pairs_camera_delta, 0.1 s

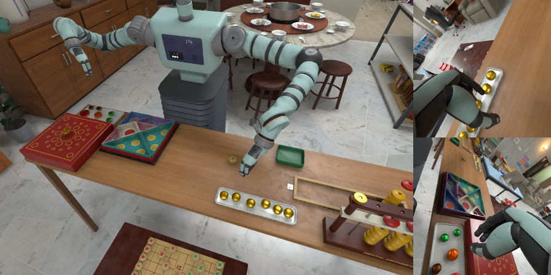R -544 -299 1039, 1 71 70, 54 59 -60, 12, tips 13 27 104, 18 52 105, 3 52 105. L 149 115 796, 7 66 75, 68 -58 44, 27, tips 13 -12 105, 13 -66 105, 5 -37 62. Base. Camera 727, -1 -72 -70

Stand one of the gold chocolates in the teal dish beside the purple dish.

R: position x=+0 y=+0 z=+0 rotation rx=+0.0 ry=+0.1 rz=-0.1 grip=+1 thumb thumb_x=+0 thumb_y=+0 thumb_z=+0 index index_x=+0 index_y=+0 index_z=+0 middle middle_x=+0 middle_y=-1 middle_z=+0 | L: position x=+38 y=+26 z=-26 rotation rx=-1.7 ry=-12.0 rz=-10.6 thumb thumb_x=+0 thumb_y=+0 thumb_z=+0 index index_x=+0 index_y=+0 index_z=+0 middle middle_x=+0 middle_y=+0 middle_z=+0 | base forward=+0 left=+0 turn_left=+0.0
